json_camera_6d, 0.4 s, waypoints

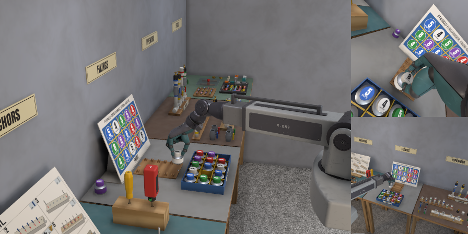R 9 149 1577, 0 93 37, -99 -5 15, 25, tips 16 27 121, 24 67 123, 6 67 122, -8 28 64, -17 31 56. Base. Camera 1639, -1 -93 -36
{"arm": {"position": [0.009, 0.149, 1.577], "rotation": [-0.160, 0.361, -0.919, -0.987, -0.054, 0.151], "gripper": 0.025, "thumb": [0.016, 0.027, 0.121], "index": [0.024, 0.067, 0.123], "middle": [0.006, 0.067, 0.122], "ring": [-0.008, 0.028, 0.064], "little": [-0.017, 0.031, 0.056]}, "base": [0.000, 0.000, 0.000]}

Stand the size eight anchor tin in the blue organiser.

{"arm": {"position": [0.094, 0.131, 1.620], "rotation": [-0.169, 0.368, -0.914, -0.986, -0.051, 0.162], "gripper": 0.010, "thumb": [0.018, 0.041, 0.117], "index": [0.022, 0.058, 0.122], "middle": [0.006, 0.061, 0.120], "ring": [-0.008, 0.029, 0.062], "little": [-0.016, 0.031, 0.057]}, "base": [0.000, 0.000, 0.000]}
